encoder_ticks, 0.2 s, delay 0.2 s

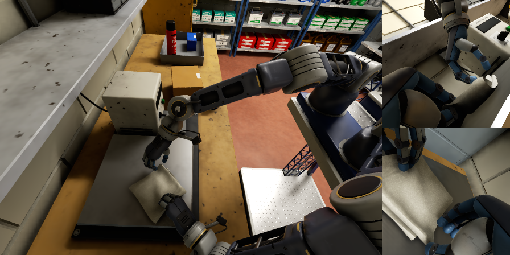R joints -32 71 -33 54 -106 -39 115, 882 150 93, 2 1 -100, 74 67 2, 26, tips 13 20 104, 17 58 105, 4 59 105, -10 59 102. L joints 41 79 20 68 -92 -70 32, 843 260 85, 58 -57 -59, -42 41 -81, 0, tips 12 -30 103, 18 -40 105, 3 -38 105, -11 -39 102. Torso joints 669. Camera 794 441 618, -3 -66 -75, -100 -2 5
1687,2857,1673,2659,843,1605,3351,26,13,20,104,17,58,105,4,59,105,-10,59,102,2509,2946,2272,2824,996,1255,2417,0,12,-30,103,18,-40,105,3,-38,105,-11,-39,102,669

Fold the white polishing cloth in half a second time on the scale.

1683,2873,1677,2660,851,1623,3346,7,14,37,99,17,47,103,4,53,103,-10,56,102,2509,2946,2272,2824,996,1255,2417,0,19,-65,81,14,-16,90,5,-25,98,-11,-39,102,669
